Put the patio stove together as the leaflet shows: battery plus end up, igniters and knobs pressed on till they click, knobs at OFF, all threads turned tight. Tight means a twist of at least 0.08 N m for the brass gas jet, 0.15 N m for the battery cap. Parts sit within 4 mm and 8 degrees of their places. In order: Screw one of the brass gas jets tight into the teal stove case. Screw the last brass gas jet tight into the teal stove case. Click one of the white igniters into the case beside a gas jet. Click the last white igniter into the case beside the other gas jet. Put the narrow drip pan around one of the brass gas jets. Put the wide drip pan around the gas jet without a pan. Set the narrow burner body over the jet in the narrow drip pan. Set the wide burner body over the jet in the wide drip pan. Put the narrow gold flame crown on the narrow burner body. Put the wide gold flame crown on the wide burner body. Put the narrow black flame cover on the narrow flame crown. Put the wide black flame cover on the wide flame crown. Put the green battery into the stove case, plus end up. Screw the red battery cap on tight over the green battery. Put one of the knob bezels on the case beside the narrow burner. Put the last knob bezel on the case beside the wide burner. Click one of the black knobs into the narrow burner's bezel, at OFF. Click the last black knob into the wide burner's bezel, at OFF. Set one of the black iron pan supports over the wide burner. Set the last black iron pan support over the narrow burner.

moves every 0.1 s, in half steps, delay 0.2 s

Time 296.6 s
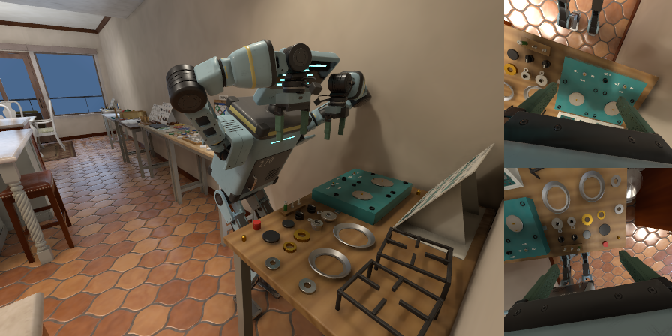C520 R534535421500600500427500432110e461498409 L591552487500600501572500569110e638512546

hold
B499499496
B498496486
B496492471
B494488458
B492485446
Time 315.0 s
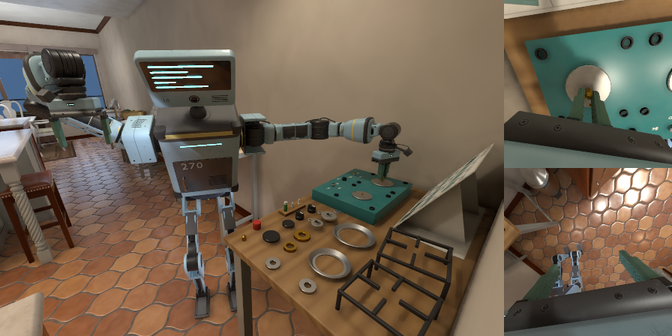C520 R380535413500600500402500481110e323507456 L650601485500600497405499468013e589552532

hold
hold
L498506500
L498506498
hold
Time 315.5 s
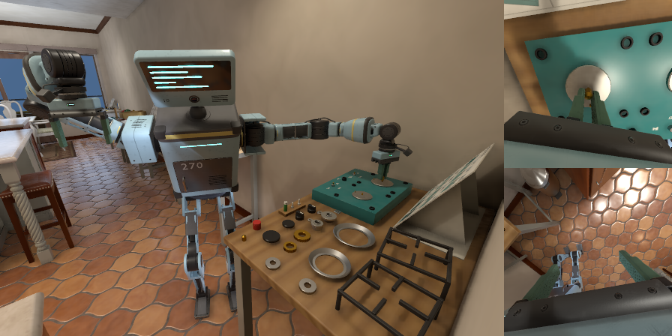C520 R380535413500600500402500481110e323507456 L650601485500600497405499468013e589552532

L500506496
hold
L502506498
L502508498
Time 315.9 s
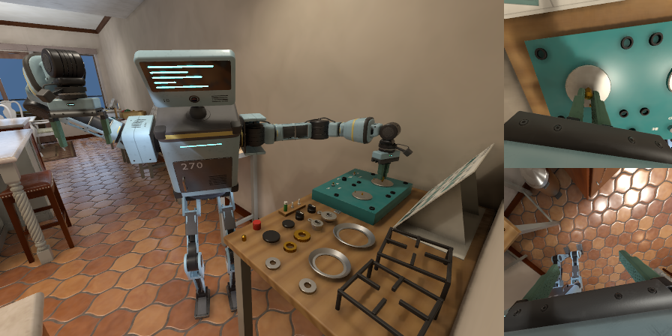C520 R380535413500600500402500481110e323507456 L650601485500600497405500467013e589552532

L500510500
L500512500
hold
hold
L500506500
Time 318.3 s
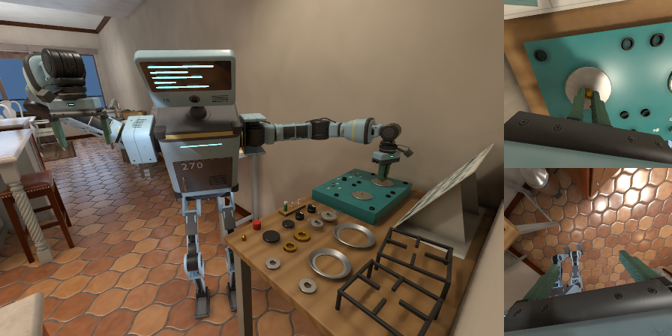C520 R380535413500600500402500481110e323507456 L651602484500600497405499468013e589552532

L494500502
hold
L496502502
L498504502
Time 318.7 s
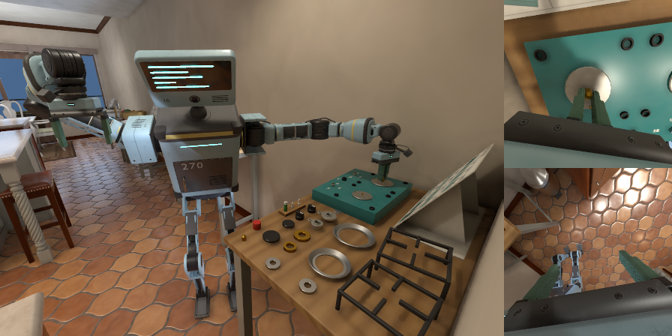C520 R381535413500600500402500481110e323507456 L651602484501600497405500468013e589552533

hold
hold
hold
L498504502
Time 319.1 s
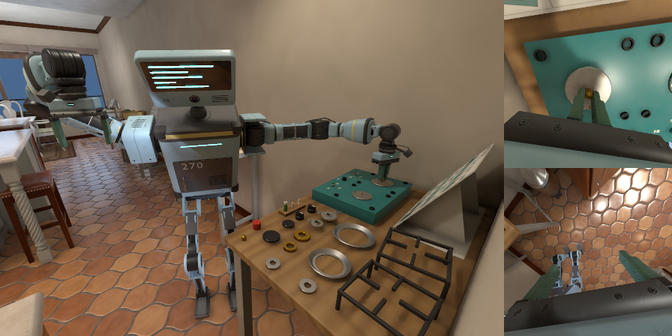C520 R380535413500600500402500481110e323507456 L651602484501600497405500468013e589552532

L498506502500508502500
L500506502502546502500
L500506502502586502500
L500506502502606500500
L500506502502610500500
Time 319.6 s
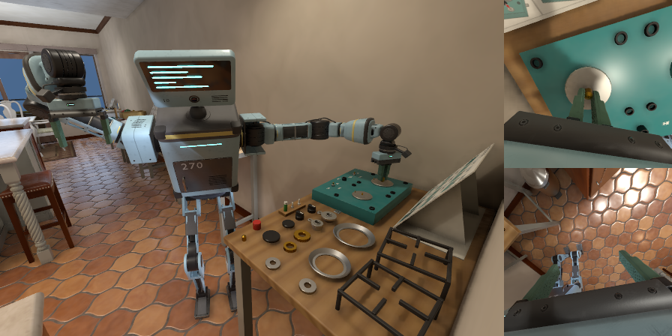C520 R380535413500600500402500481110e323507456 L651602484500600497400500490013e589552532

L500506502502610500500
L500506500502610500500
L500506500502610502500
L500506500502610502500
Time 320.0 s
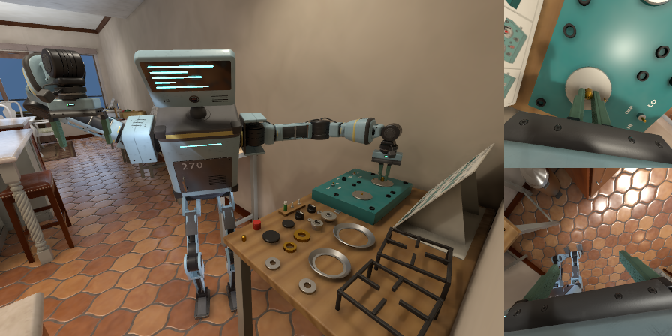C520 R380535413500600500402500481110e323507456 L651602484499600497425501566013e589552531

L498506500500610500500
L498506500500610500500
L498506500502610500500
L498506500502610500500
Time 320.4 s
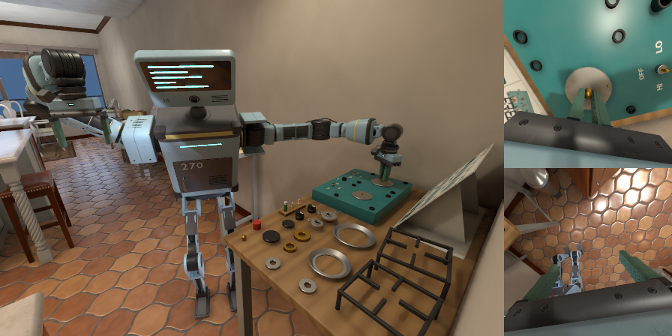C520 R380535413500600500402500481110e323507456 L652603483499600498497502600013e589552529

L498506500502610500500
L496506500502610500500
L496506500502610500500
L496506500502610500500
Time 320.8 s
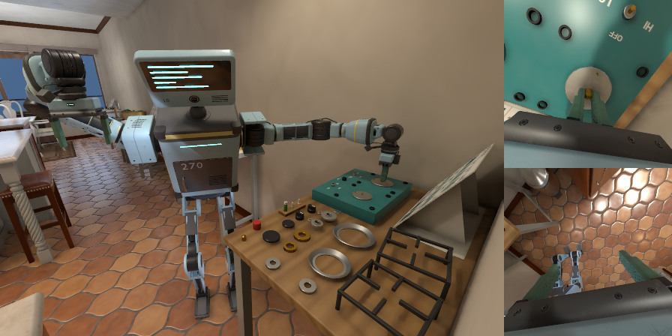C520 R380535413500600500402500481110e323507456 L651603483499600499571501571013e589552528

L496506502502610500500
L496506502500610500500
L496506502500608500500
L496506502502610500500
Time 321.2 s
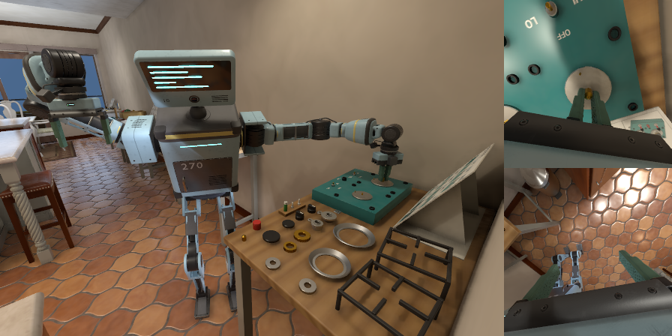C520 R380535413500600500402500481110e323507456 L651603483500600500600500496013e589552529

Re500500498 L496506504502610500500e500506506
L496506504502610500500
L496506504500620500500
L496506504502616500500
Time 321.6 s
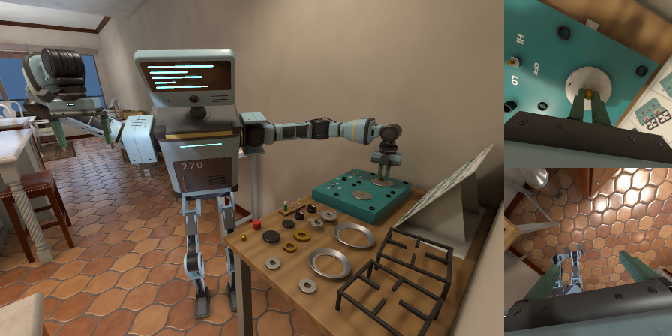C520 R380535413500600500402500481110e323507456 L650603483501600499576499435013e589552531

L498506504502610500500
L498506504502606502500
L498506504502588502500
L498506504500564502500
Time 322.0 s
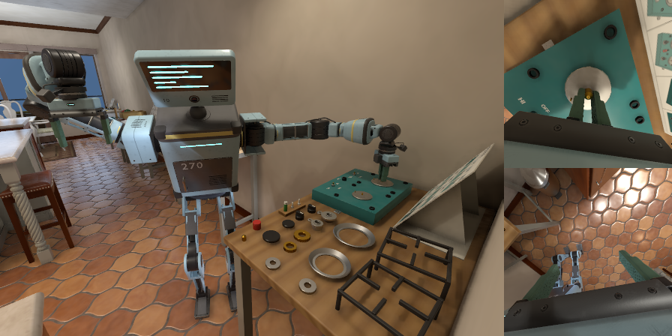C520 R380535413500600500402500481110e323507456 L650603484502600498490498401013e589552532

L498506502500536502500
hold
hold
L498506502502500500513
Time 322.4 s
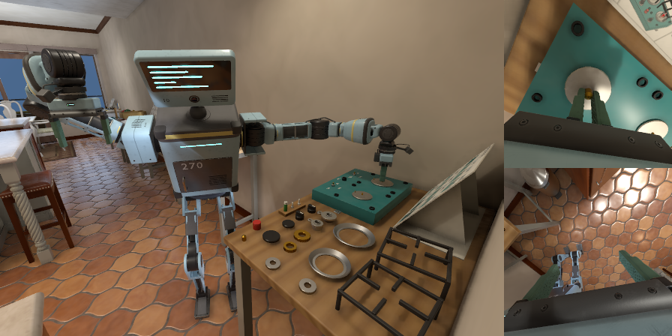C520 R380535413500600500402500481110e323507456 L650603484501600497452498412013e589552532

hold
hold
hold
L500498500500492502500
